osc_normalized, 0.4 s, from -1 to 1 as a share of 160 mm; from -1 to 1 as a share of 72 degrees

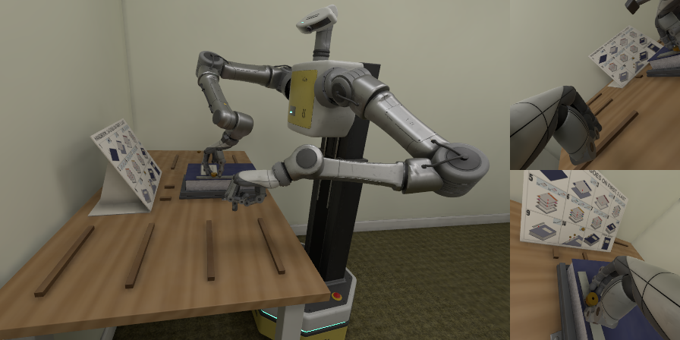R 479 20 847, 0 1 -100, 67 -74 -1, 33, tips 15 26 134, 25 75 135, 7 75 135, -11 44 71. L 469 365 863, 35 -13 -93, -87 32 -38, 0, tips 22 -47 87, 19 -52 134, 6 -47 80, -11 -43 72. Base. Camera 619 976 1180, -29 -90 -31, -95 29 6

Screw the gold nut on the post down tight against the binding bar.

[0.007, -0.002, -0.002, -0.004, -0.002, 0.666, 0.36, 0.000, 0.000, 0.000, 0.000, 0.000, 0.000, 0.000, 0.000, 0.000, 0.000, 0.000, 0.000, 0.000, 0.000, 0.000, 0.000, 0.000, 0.000, 1.00, 0.000, 0.000, 0.000, 0.000, 0.000, 0.000, 0.000, 0.000, 0.000, 0.000, 0.000, 0.000, 0.000, 0.000, 0.000]
